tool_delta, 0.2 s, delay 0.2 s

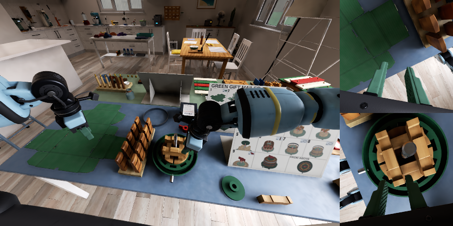R 65 434 259, -25 97 8, 26 -1 97, 31. L -325 365 279, 1 100 0, 65 0 -76, 31. Base. Camera 585, 0 67 74, 100 0 0

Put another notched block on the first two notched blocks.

R424494470480499575508 L500501500 B500500500
